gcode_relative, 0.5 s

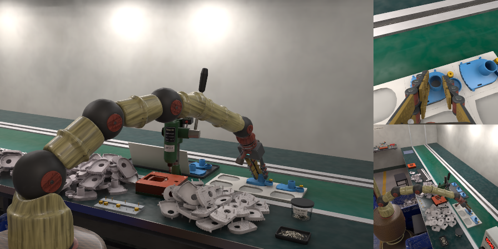R 962 -315 52, 57 -16 -80, -26 -96 0, 27. Base. Camera -725 -763 596, 89 42 -20, 43 -90 3

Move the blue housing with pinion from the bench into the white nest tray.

G91 G1 X-3.3 Y1.8 Z-4.5 A-0.6 B-2.3 C-0.1 S16.5
